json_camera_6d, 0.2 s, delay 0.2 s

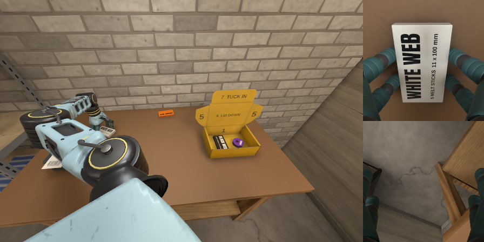R 331 349 226, 0 76 65, -58 -53 62, 112, tips 19 -66 131, 19 66 131, -19 66 131, -19 -66 131. L -468 61 742, 0 76 65, -36 61 -71, 52, tips 19 33 131, 19 -36 131, -19 -35 131, -19 33 131. Base. Head 55 41. Camera 1417, 0 -76 -66
{"right": {"position": [0.331, 0.349, 0.226], "rotation": [-0.816, 0.375, -0.440, -0.578, -0.534, 0.616], "gripper": 0.112, "thumb": [0.019, -0.066, 0.131], "index": [0.019, 0.066, 0.131], "middle": [-0.019, 0.066, 0.131], "ring": [-0.019, -0.066, 0.131]}, "left": {"position": [-0.468, 0.061, 0.742], "rotation": [0.934, 0.238, -0.268, -0.358, 0.609, -0.707], "gripper": 0.052, "thumb": [0.019, 0.033, 0.131], "index": [0.019, -0.036, 0.131], "middle": [-0.019, -0.035, 0.131], "ring": [-0.019, 0.033, 0.131]}, "base": [0.000, 0.000, 0.000], "head": [0.958, 0.713]}

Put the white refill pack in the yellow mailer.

{"right": {"position": [0.331, 0.349, 0.227], "rotation": [-0.816, 0.375, -0.440, -0.578, -0.535, 0.616], "gripper": 0.112, "thumb": [0.019, -0.066, 0.131], "index": [0.019, 0.066, 0.131], "middle": [-0.019, 0.066, 0.131], "ring": [-0.019, -0.066, 0.131]}, "left": {"position": [-0.457, 0.024, 0.705], "rotation": [0.931, 0.242, -0.274, -0.366, 0.607, -0.706], "gripper": 0.038, "thumb": [0.019, 0.025, 0.129], "index": [0.019, -0.023, 0.129], "middle": [-0.019, -0.022, 0.129], "ring": [-0.019, 0.021, 0.128]}, "base": [0.000, 0.000, 0.000], "head": [0.957, 0.713]}
